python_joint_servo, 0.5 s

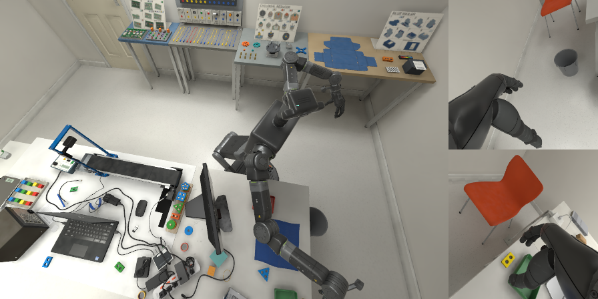R joints 65 47 -20 66 26 -88 34, 604 -553 183, -1 1 -100, 72 -69 -1, 65, tips 15 7 125, 24 86 126, 7 87 125, -10 40 66, -22 39 60. L joints 77 130 -72 124 123 -54 -38, 247 472 211, 0 0 -100, -91 42 0, 96, tips 15 12 123, 21 -106 124, 4 -106 125, -13 -107 122, -28 -104 102. Torso joints 221. Base. Camera 133 -589 1163, -30 36 -88, 81 58 -3
right.servo_j([1.127, 0.813, -0.355, 1.159, 0.447, -1.536, 0.592])
right.gripper.move(0.065)
right.move_thumb(0.015, 0.007, 0.125)
right.move_index(0.024, 0.086, 0.126)
right.move_middle(0.007, 0.087, 0.125)
right.move_ring(-0.010, 0.040, 0.066)
right.move_little(-0.022, 0.039, 0.060)
left.servo_j([1.342, 2.271, -1.264, 2.165, 2.153, -0.936, -0.658])
left.gripper.move(0.096)
left.move_thumb(0.015, 0.012, 0.123)
left.move_index(0.021, -0.106, 0.124)
left.move_middle(0.004, -0.106, 0.125)
left.move_ring(-0.013, -0.107, 0.122)
left.move_little(-0.028, -0.104, 0.102)
torso.move(0.221)
base.move(0.000, 0.000, 0.000)

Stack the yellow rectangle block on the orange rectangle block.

right.servo_j([1.059, 0.737, -0.366, 0.875, 0.272, -1.323, 0.814])
right.move_thumb(0.015, 0.006, 0.125)
right.move_ring(-0.010, 0.040, 0.065)
right.move_little(-0.021, 0.039, 0.059)
